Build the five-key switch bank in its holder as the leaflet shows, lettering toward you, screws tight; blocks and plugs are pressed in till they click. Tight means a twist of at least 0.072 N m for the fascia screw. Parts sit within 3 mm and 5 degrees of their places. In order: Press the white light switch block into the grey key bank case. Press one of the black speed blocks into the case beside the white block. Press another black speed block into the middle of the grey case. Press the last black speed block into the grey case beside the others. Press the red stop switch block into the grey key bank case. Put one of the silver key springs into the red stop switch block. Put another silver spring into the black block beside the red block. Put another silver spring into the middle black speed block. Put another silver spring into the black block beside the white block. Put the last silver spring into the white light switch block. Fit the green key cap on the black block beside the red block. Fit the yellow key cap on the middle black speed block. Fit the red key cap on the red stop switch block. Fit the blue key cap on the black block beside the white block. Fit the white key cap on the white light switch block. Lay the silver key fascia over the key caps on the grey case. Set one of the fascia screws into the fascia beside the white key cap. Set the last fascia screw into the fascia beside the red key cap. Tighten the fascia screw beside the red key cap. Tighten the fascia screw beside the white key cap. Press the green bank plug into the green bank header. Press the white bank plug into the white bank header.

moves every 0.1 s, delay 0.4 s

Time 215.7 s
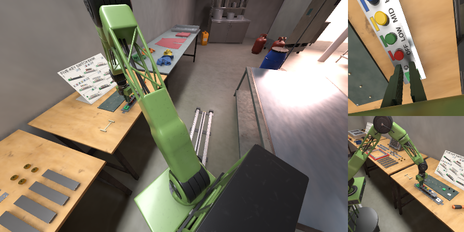C547 R403662437500600500596500472014e445508379

R500500500500459500500
R500500500501459500500
R500500500501458500500
R500500500500458500500
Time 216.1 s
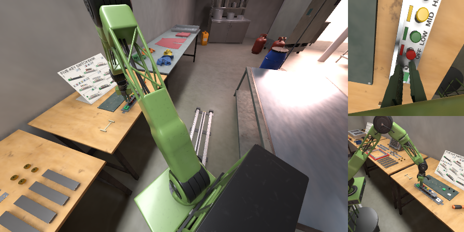C547 R403662437500600500594500533014e445508379

R500500500500459499500
R500500500500459499500
R500500500500459500500
R500500500500459500500
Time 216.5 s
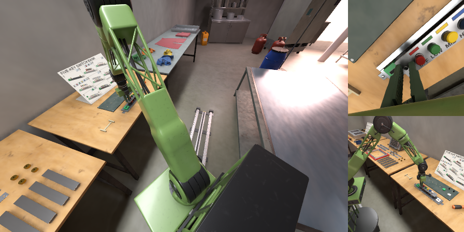C547 R403662437500600500558500582014e445508379

R500500500500458500500
R500500500500458500500
R501500500500459500500
R500500500500459500500
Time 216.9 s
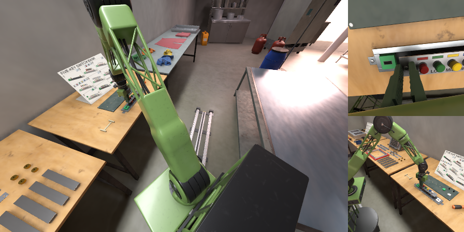C547 R403662437500600500508500600014e445508379

R500500500500459500500
R500500500500459500500
R500500500500458500500
R500500500500458500500
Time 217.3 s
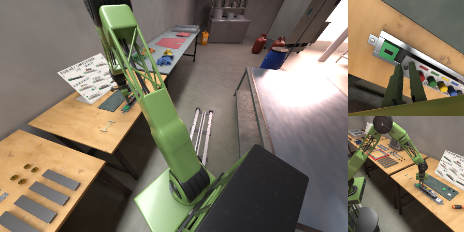C547 R403662437500600500449500586014e445508379

R500500500500459500500
R500500500500459500500
R500500500500459500500
R500500500500461500500
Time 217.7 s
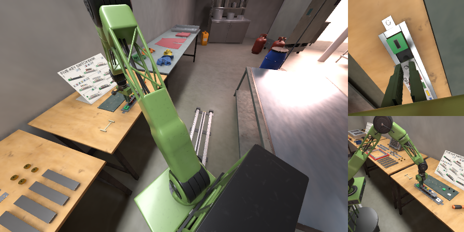C547 R403662437500600500409500541014e445508379

R500500500500475500500
hold
hold
hold
